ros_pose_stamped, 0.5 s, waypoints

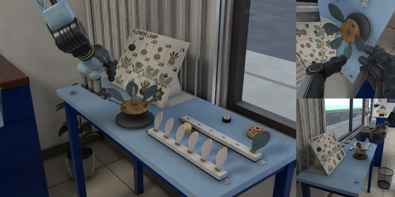R 546 -31 205, 50 46 -73, -71 -26 -65, 27, tips 0 -8 174, 30 50 178, 0 42 178, -30 50 178. Base. Camera 232 -1178 640, 34 85 -40, 92 -38 -3
pose: {position: {x: 0.5456, y: -0.0308, z: 0.2051}, orientation: {x: -0.786, y: 0.498, z: -0.098, w: 0.352}}
gripper: {position: 0.0274}
thumb: {thumb_x: 0.0000, thumb_y: -0.0084, thumb_z: 0.1741}
index: {index_x: 0.0303, index_y: 0.0504, index_z: 0.1780}
middle: {middle_x: 0.0000, middle_y: 0.0423, middle_z: 0.1782}
ring: {ring_x: -0.0303, ring_y: 0.0504, ring_z: 0.1779}
base: {forward: 0.0000, left: 0.0000, turn_left: 0.000}

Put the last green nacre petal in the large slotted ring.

pose: {position: {x: 0.5457, y: -0.0305, z: 0.2046}, orientation: {x: -0.786, y: 0.499, z: -0.095, w: 0.352}}
gripper: {position: 0.0270}
thumb: {thumb_x: 0.0000, thumb_y: -0.0083, thumb_z: 0.1741}
index: {index_x: 0.0303, index_y: 0.0500, index_z: 0.1777}
middle: {middle_x: 0.0000, middle_y: 0.0422, middle_z: 0.1782}
ring: {ring_x: -0.0303, ring_y: 0.0504, ring_z: 0.1777}
base: {forward: 0.0491, left: 0.0000, turn_left: 0.000}
